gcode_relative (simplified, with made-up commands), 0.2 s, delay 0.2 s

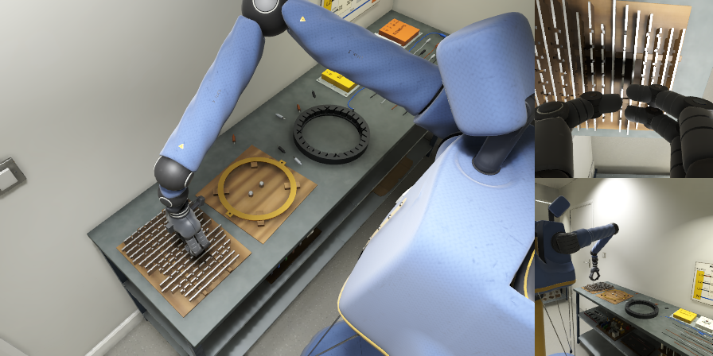R 628 229 113, -1 -1 -100, -100 5 1, 3, tips 0 -14 158, 15 12 160, -15 12 160. Camera 45 555 1233, 40 -47 -79, -76 -65 0

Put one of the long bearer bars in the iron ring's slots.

G91 G1 X-0.9 Y0.3 Z-0.5 A0.0 B0.0 C0.0 S2.8
